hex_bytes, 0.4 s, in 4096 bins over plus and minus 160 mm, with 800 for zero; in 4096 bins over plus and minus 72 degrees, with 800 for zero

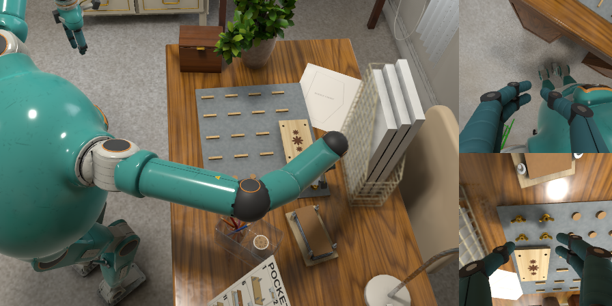R 292 1184 710, -7 97 24, -99 -3 -14, 65, tips 0 -42 145, 12 41 147, -12 40 147. L -372 951 960, -1 100 0, 51 0 -86, 14, tips 0 16 146, 12 -14 147, -12 -14 147. Base. Camera 1271, 4 84 54, 100 -5 0

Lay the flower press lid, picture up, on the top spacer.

32C7AB95F82191D8067BB800800800800800800800800800800800800800800800E31800800800800800800800800800800800800
